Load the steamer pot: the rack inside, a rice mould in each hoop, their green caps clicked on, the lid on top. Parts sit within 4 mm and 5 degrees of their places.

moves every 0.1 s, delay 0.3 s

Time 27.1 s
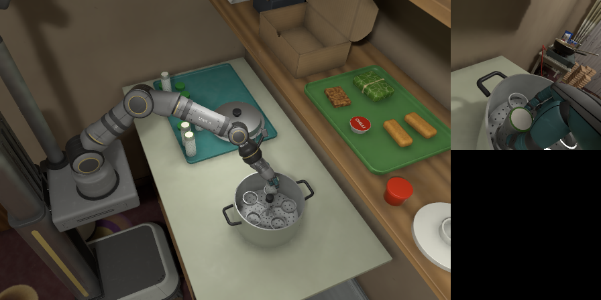C549 R537752437531594516547500412026t513513604i512565605m506537553e434686462

Rm500500505
hold
R500500499
hold
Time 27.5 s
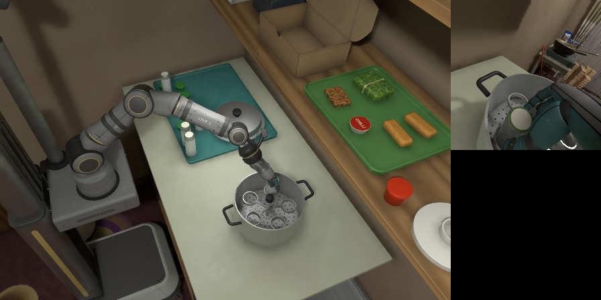C549 R537752437531594516547500412035t512507604i512572605m506536559e434686462

Rm500500501
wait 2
R500492500
R499484502
R494474509500499500500
R487469518
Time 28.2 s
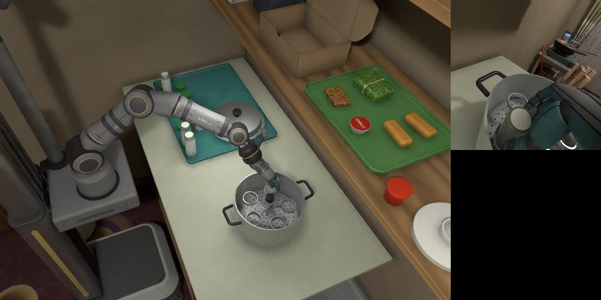C549 R537752436531594516547500412035t512507604i512572605m506536562e434686462

R477469530500497500500
R470473538500496500500
R466480545500495500500
R464485547500494501500
